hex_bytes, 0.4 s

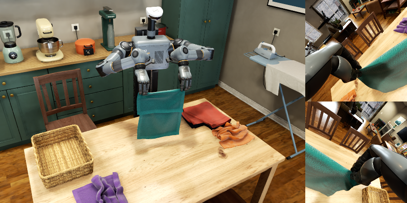R -20 739 1292, 1 100 -6, 23 -6 -97, 1, tips 17 32 123, 24 48 124, 6 51 126, -13 48 121. L 207 739 1352, 2 100 -7, -23 7 97, 0, tips 16 -34 124, 24 -49 125, 6 -50 124, -13 -47 121. Base. Camera 1915, 2 53 85, 100 -3 0

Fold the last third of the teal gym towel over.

80297485E78E7FD800FFF8008008008008008008008008008008008007FA6878598757F07FFFFF800800800800800800800800800800800800800800800
